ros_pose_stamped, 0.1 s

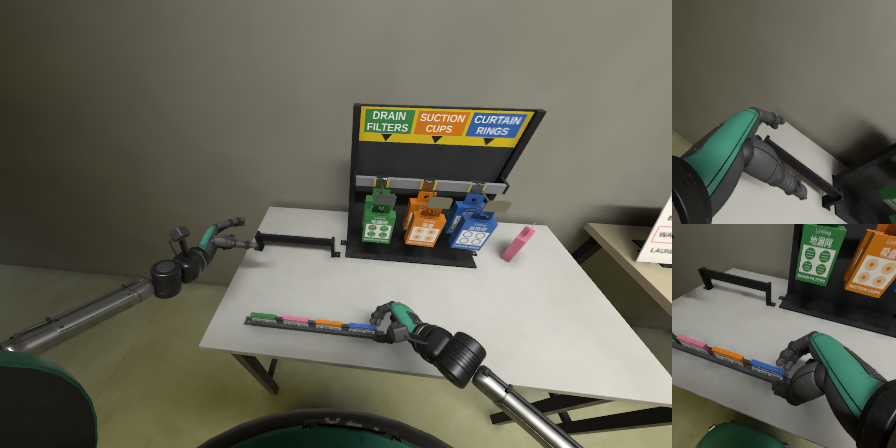R 319 -69 82, -2 50 -86, 100 -1 -3, 22, tips 15 28 124, 24 65 126, 6 66 125, -10 40 66, -21 39 60. L 509 309 189, 60 -71 -38, -76 -65 1, 96, tips 15 12 123, 24 -105 125, 6 -107 125, -10 -40 66, -21 -39 59. Base. Head 6 43. Camera 86 9 652, 72 7 -69, 10 -100 0
right_pose: {position: {x: 0.3189, y: -0.0693, z: 0.0815}, orientation: {x: -0.688, y: -0.677, z: -0.176, w: 0.193}}
right_gripper: {position: 0.0225}
right_thumb: {thumb_x: 0.0150, thumb_y: 0.0280, thumb_z: 0.1243}
right_index: {index_x: 0.0235, index_y: 0.0654, index_z: 0.1258}
right_middle: {middle_x: 0.0062, middle_y: 0.0656, middle_z: 0.1253}
right_ring: {ring_x: -0.0102, ring_y: 0.0405, ring_z: 0.0662}
right_little: {little_x: -0.0213, little_y: 0.0393, little_z: 0.0599}
left_pose: {position: {x: 0.5086, y: 0.3095, z: 0.1886}, orientation: {x: 0.753, y: -0.347, z: 0.506, w: 0.238}}
left_gripper: {position: 0.0960}
left_thumb: {thumb_x: 0.0152, thumb_y: 0.0123, thumb_z: 0.1230}
left_index: {index_x: 0.0243, index_y: -0.1052, index_z: 0.1245}
left_middle: {middle_x: 0.0060, middle_y: -0.1066, middle_z: 0.1254}
left_ring: {ring_x: -0.0098, ring_y: -0.0398, ring_z: 0.0661}
left_little: {little_x: -0.0211, little_y: -0.0387, little_z: 0.0592}
base: {forward: 0.0000, left: 0.0000, turn_left: 0.000}
head: {pan: 0.099, tilt: 0.751}

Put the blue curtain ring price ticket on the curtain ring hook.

right_pose: {position: {x: 0.3198, y: -0.0680, z: 0.0802}, orientation: {x: -0.692, y: -0.674, z: -0.177, w: 0.189}}
right_gripper: {position: 0.0223}
right_thumb: {thumb_x: 0.0155, thumb_y: 0.0277, thumb_z: 0.1241}
right_index: {index_x: 0.0235, index_y: 0.0651, index_z: 0.1251}
right_middle: {middle_x: 0.0062, middle_y: 0.0658, middle_z: 0.1257}
right_ring: {ring_x: -0.0102, ring_y: 0.0405, ring_z: 0.0666}
right_little: {little_x: -0.0209, little_y: 0.0393, little_z: 0.0603}
left_pose: {position: {x: 0.5088, y: 0.3091, z: 0.1885}, orientation: {x: 0.753, y: -0.347, z: 0.505, w: 0.238}}
left_thumb: {thumb_x: 0.0154, thumb_y: 0.0121, thumb_z: 0.1231}
left_index: {index_x: 0.0242, index_y: -0.1054, index_z: 0.1246}
left_ring: {ring_x: -0.0098, ring_y: -0.0399, ring_z: 0.0661}
left_little: {little_x: -0.0208, little_y: -0.0386, little_z: 0.0592}
base: {forward: 0.0000, left: -0.0001, turn_left: 0.000}
